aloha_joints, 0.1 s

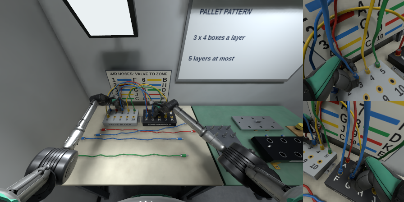R joints 38 16 -46 73 32 -51 40, 576 -11 69, -4 36 -93, 100 8 -2, 20, tips 15 29 124, 24 64 126, 6 64 125, -10 40 62, -21 39 56. L joints 36 17 -11 61 38 -55 -4, 635 226 79, 3 -27 -96, -100 8 -5, 25, tips 15 -27 124, 24 -67 125, 7 -67 125, -10 -40 68, -21 -39 59. Torso joints 399. Base. Head 0 40. Camera 89 0 617, 76 0 -65, 0 -100 0
[0.621, 0.293, -0.193, 1.068, 0.666, -0.962, -0.063, 0.26, 0.015, -0.027, 0.124, 0.024, -0.067, 0.125, 0.007, -0.067, 0.125, -0.010, -0.040, 0.068, -0.021, -0.039, 0.059, 0.668, 0.279, -0.804, 1.276, 0.558, -0.891, 0.701, 0.20, 0.015, 0.029, 0.124, 0.024, 0.064, 0.126, 0.006, 0.064, 0.125, -0.010, 0.040, 0.062, -0.021, 0.039, 0.056, 0.399, 0.000, 0.000, 0.000, 0.001, 0.699]

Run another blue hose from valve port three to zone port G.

[0.626, 0.290, -0.193, 1.052, 0.673, -0.960, -0.073, 0.26, 0.015, -0.026, 0.124, 0.024, -0.067, 0.126, 0.006, -0.067, 0.125, -0.011, -0.041, 0.069, -0.021, -0.039, 0.059, 0.670, 0.277, -0.804, 1.271, 0.560, -0.890, 0.699, 0.20, 0.015, 0.029, 0.124, 0.024, 0.064, 0.126, 0.006, 0.064, 0.125, -0.010, 0.041, 0.064, -0.021, 0.039, 0.060, 0.398, 0.000, 0.000, 0.000, 0.001, 0.699]
